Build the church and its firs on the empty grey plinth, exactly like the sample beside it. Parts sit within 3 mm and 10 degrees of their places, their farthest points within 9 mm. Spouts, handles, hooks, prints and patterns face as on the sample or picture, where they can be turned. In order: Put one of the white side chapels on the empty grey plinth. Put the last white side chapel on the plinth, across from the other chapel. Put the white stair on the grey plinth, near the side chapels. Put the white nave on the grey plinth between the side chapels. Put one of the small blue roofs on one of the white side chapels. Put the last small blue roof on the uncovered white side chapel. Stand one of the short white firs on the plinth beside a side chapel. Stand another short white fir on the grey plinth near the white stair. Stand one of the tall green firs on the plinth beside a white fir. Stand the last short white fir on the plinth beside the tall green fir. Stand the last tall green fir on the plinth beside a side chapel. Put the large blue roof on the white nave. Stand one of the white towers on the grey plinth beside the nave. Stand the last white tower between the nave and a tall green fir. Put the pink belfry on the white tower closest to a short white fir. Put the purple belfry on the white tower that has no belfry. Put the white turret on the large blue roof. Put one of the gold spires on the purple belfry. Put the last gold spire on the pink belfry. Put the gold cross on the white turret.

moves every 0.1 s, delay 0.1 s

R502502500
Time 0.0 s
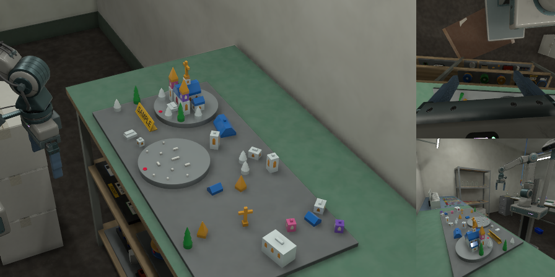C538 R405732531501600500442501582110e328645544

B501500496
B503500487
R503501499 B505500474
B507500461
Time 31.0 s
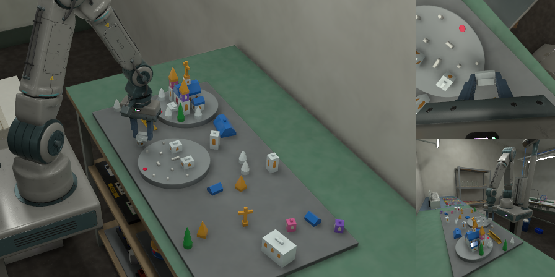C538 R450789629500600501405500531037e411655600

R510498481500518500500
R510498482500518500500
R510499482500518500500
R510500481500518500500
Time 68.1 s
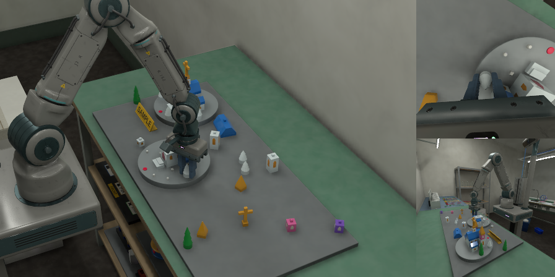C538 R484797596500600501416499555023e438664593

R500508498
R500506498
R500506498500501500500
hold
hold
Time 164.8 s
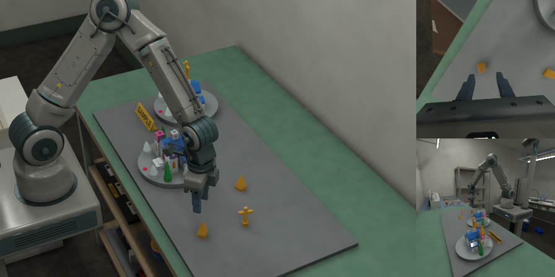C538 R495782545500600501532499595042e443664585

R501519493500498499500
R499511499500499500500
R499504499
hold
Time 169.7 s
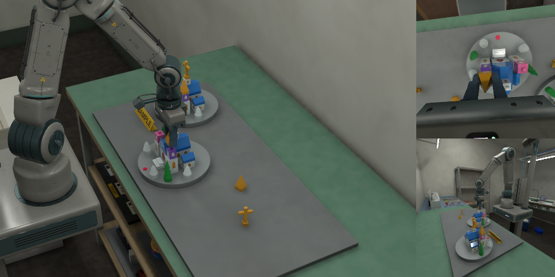C538 R473773603500600501457499590024e411652592

hold
hold
hold
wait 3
R500504498499500499500
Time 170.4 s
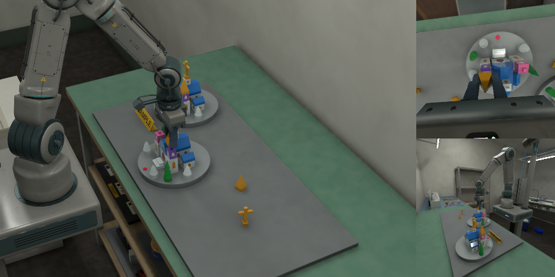C538 R473773603500600501457499590024e411652593

R500507499
R500508499
R500507498
R500508498
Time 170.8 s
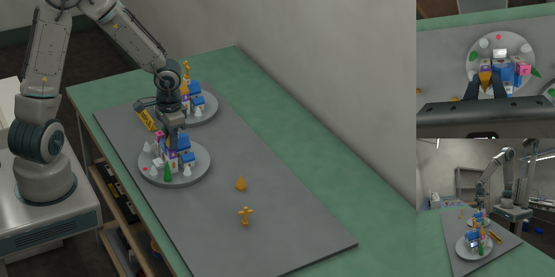C538 R473776603501600500457500590024e412653594

R500508499500499500500
R500508499
R499508498
R499507498
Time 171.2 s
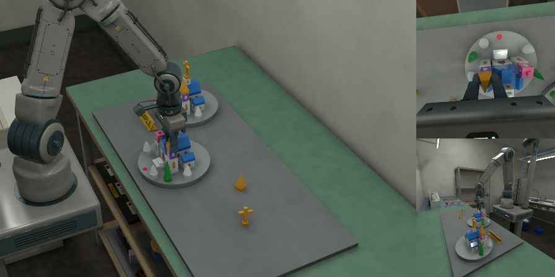C538 R473778603501600500456501590024e414654596

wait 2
R500504498
R500502498500500500510
R500501498500500500508
hold
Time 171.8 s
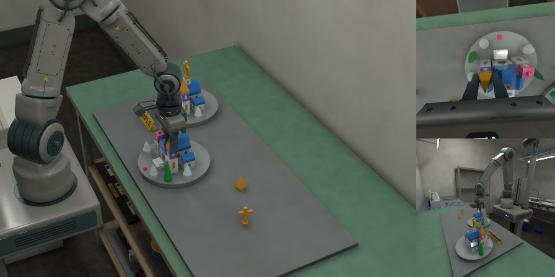C538 R473778603500600500456500590034e414654596

hold
hold
hold
R499501499
hold
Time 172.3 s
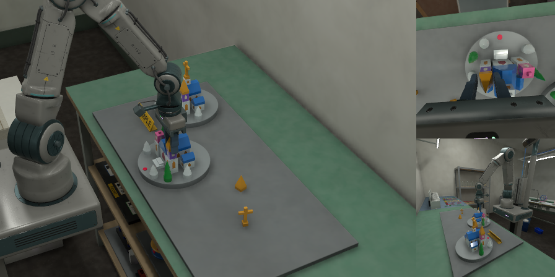C538 R473778603501600500456501590032e414654596

hold
hold
R500491498
R501481498
R505470497500499500500
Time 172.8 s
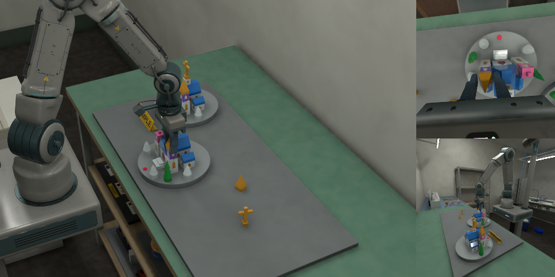C538 R473777603500600500456501590032e413653595

R512465495500497500511
R524468491500495500500
R535476487500494500500
R545485485501493500500
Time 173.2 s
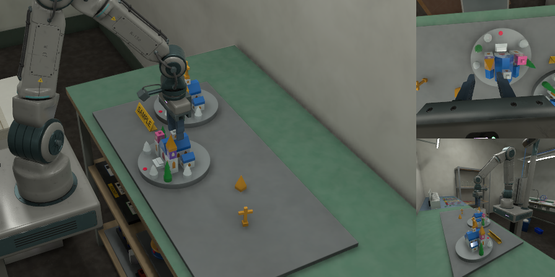C538 R478763601501600500452501588043e409650588

R549493484501493500500e534518524
R551500483500493500500
R550506483500493500500
R548515483500493500500
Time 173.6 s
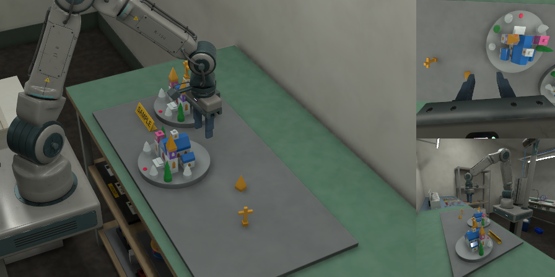C538 R499759595500600500444500583043e422656594

R544523484501493500500
R536534488501493500500
R528543491500494499500e536532512
R517546494500496499500e528530513
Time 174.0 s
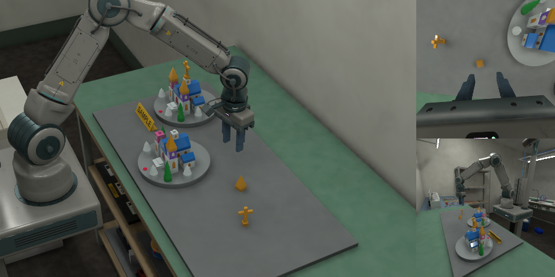C538 R518768589499600501435499576043e441667596

R508542496500497499500e521525512
R502532497
R500522499
R499511499
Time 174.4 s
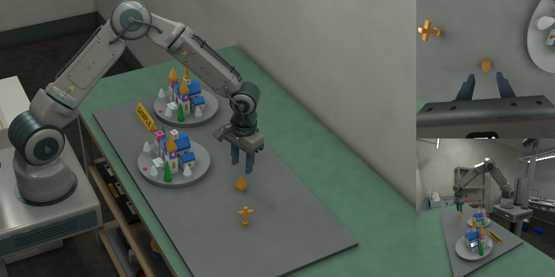C538 R523785588500600501432500573043e452677597

hold
hold
hold
R500501499
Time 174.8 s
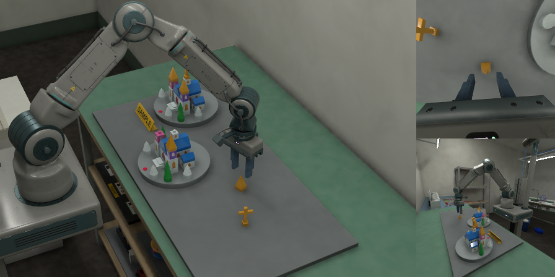C538 R523787588500600501432500573043e452678598

R500506499
R499514499
R499523499
R500530498
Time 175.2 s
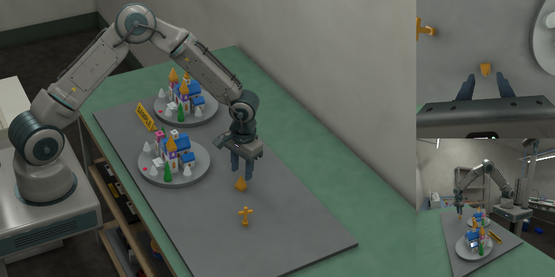C538 R523791588500600501432500573043e454679598

R500530498
R500523498
R499514499
hold
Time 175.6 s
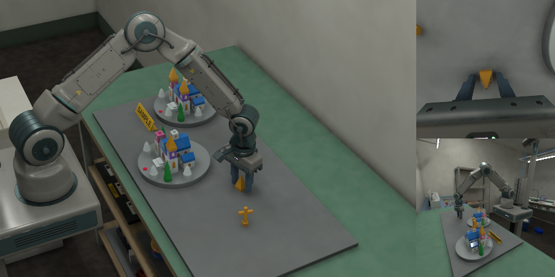C538 R523802588500600501432500573043e458685598

hold
R500500498
hold
R500501498501500500460
R500501499501500500460
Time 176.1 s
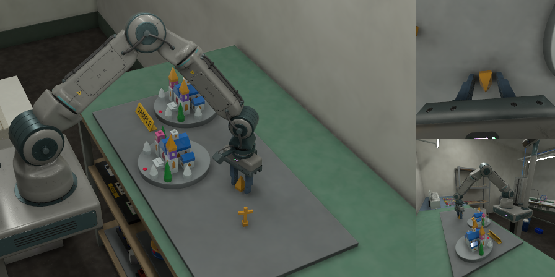C538 R523803588500600501432500573043e459685598

R500500499500500500475
hold
R499496498
R499487498e492497510
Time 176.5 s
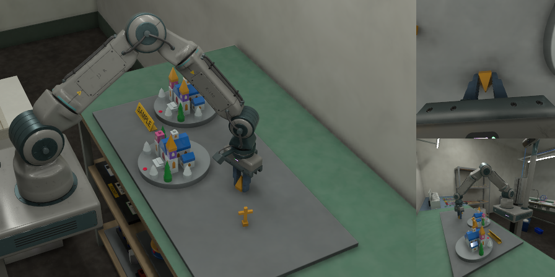C538 R523803589500600501432500573024e459685598

R497475499e486491511
R495463502500502500500
R490455504500503500500
R483454508500504500500
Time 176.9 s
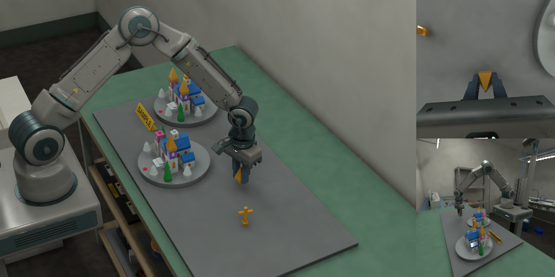C538 R522792589501600501432500574024e454680599

R475459512500504500500
R468465517500505501500
R463473520500506501500
R459480522500506501500
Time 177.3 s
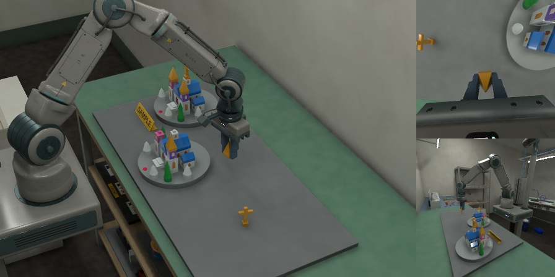C538 R512774594501600501437500578024e439667599

R456486523500505500500e460484509
R455491523500505500500e462487509
R455495524500506500500e464489506
R455497524500506501500e467491503
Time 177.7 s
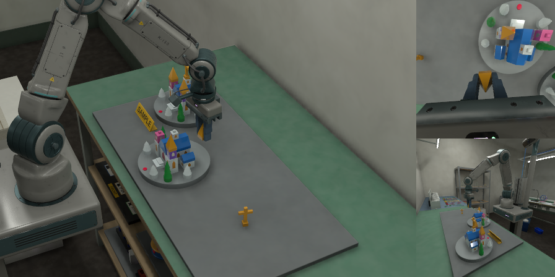C538 R494767605501600501444500583024e421658599

R455498524500506501500e469493502
R455499524501505500500e471494502
R459504522501505500500e476497505
R465511518500504500500
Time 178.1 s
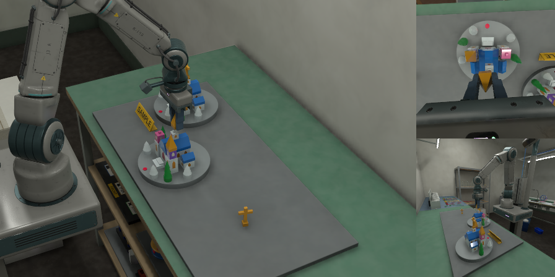C538 R474766616500600501451499587024e407652596

R477515512500503501500
R488516505500502501500
R496513500
R499507499
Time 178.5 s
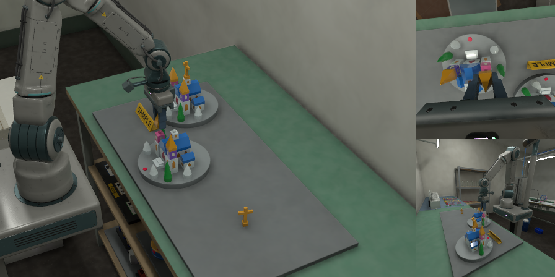C538 R463772622500600500456499590024e403652597

hold
hold
R500503498
R500507498501500499500
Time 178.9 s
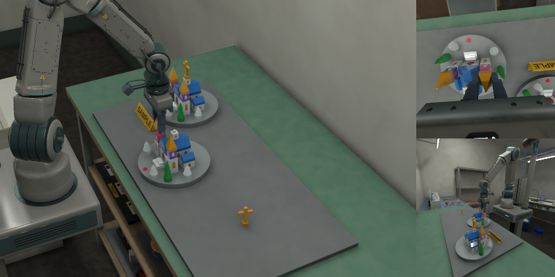C538 R463774622499600501456499590024e404653598

R500508499
R500507499
R500507498
R500508498
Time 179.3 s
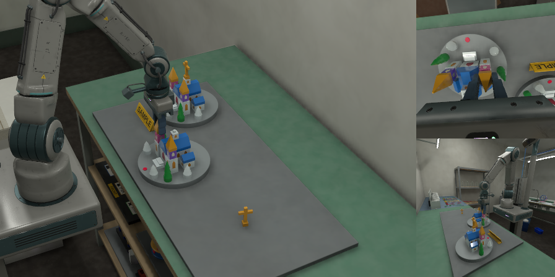C538 R463777622500600501456499590024e405654600

R500508498
R500508498
R500506498
hold
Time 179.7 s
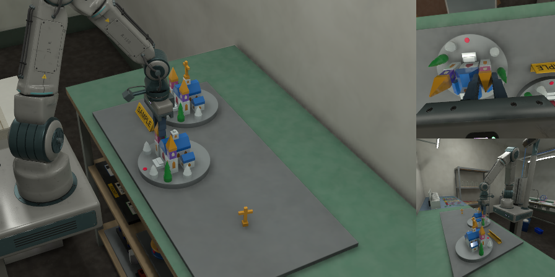C538 R463778622500600502456499590024e406655601

hold
R500504499
R500502499500500500510
R500501498500500500509
hold
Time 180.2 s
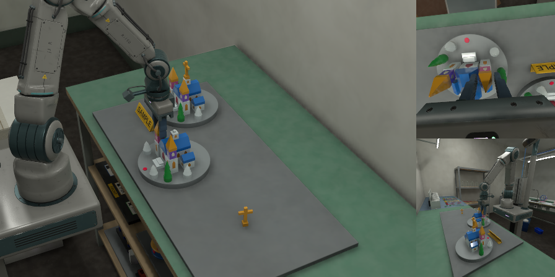C538 R463779622500600501456499590034e406655601

hold
hold
hold
R500492499
R500481498
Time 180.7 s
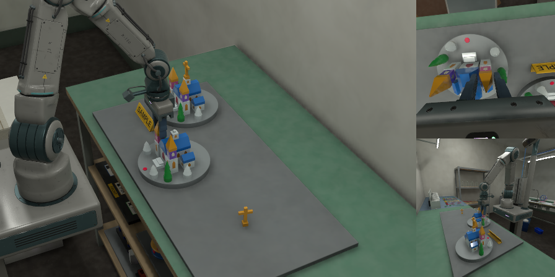C538 R463778622500600501456499590033e406655601

R502470494500501500500
R507463489
R516466480500502500500
R523474471500503500500
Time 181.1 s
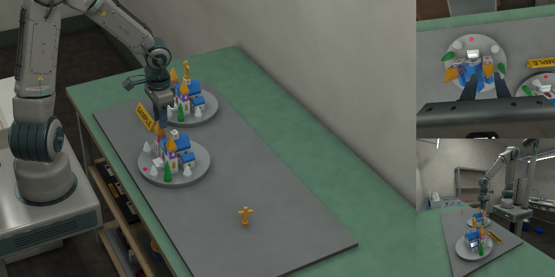C538 R465767620500600501457499590033e402650592

R529485464500504500500e510503506
R532494461500503500500e515507514
R533501460500503500500e522510518
R533506459499504500500
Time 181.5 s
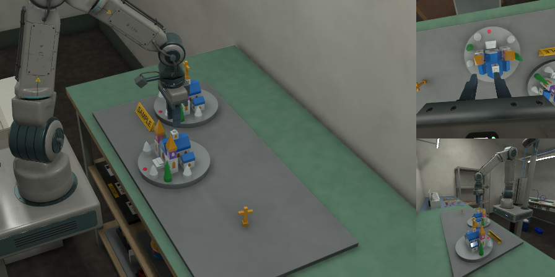C538 R477759606500600502461499592033e405650589

R533509459499504500500
R533511460500503499500
R532513460500503499500
R532514460500504500500e536519512
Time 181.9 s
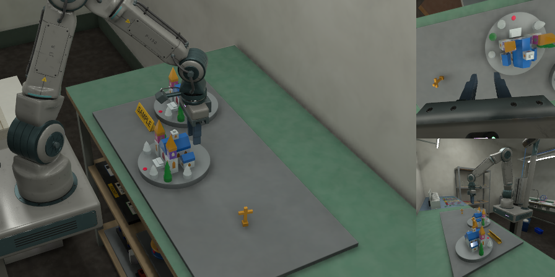C538 R491762590500600501466499594033e418654592

R532513460500504500500e537521509
R533513460500503500500e536521504
R532513460500503499500e536521500
R532514460500504499500e536522498
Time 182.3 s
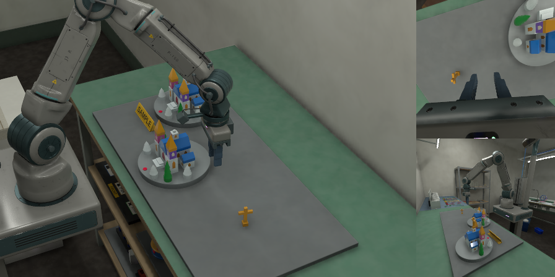C538 R505767573500600501471499596033e435662592

R531516461500504499500e536524496
R530520463500503500500
R524524470500502500500
R517526478500502499500
